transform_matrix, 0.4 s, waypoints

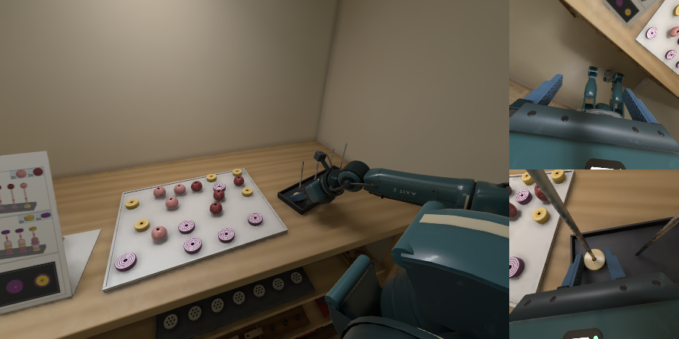R 415 -528 26, 71 0 -70, -1 -100 0, 38. L 375 181 323, 0 0 -100, 0 -100 0, 110. Base. Head -41 31. Camera 97 -59 451, 65 -56 -51, -66 -76 0
right matrix: 0.702 -0.005 0.712 0.415 -0.003 -1.000 -0.005 -0.528 0.712 0.001 -0.702 0.026; gripper: 0.038
left matrix: 1.000 0.002 0.000 0.375 0.002 -1.000 0.000 0.181 0.000 0.000 -1.000 0.323; gripper: 0.110
base: 0.000 0.000 0.000
head: -0.715 0.540

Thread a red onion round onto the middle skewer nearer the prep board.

right matrix: 0.702 -0.005 0.712 0.411 -0.003 -1.000 -0.005 -0.527 0.712 0.001 -0.702 0.030; gripper: 0.052
head: -0.714 0.540
